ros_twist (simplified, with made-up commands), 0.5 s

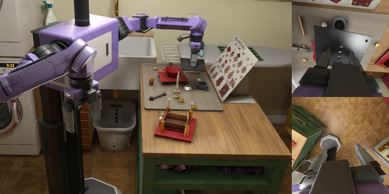R 352 -412 309, 0 0 -100, -21 -98 0, 94. L 382 539 176, 0 0 -100, 39 -92 0, 59. Base. Camera 873 -1079 851, -38 79 -48, 89 45 4

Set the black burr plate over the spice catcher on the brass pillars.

right_twist: {linear: {x: 0.000, y: 0.000, z: 0.000}, angular: {x: 0.00, y: 0.00, z: 0.00}}
right_gripper: {position: 0.094}
left_twist: {linear: {x: 0.061, y: -0.226, z: 0.001}, angular: {x: -0.01, y: 0.00, z: -0.10}}
left_gripper: {position: 0.067}
cmd_vel: {linear: {x: 0.000, y: 0.000}, angular: {z: 0.000}}
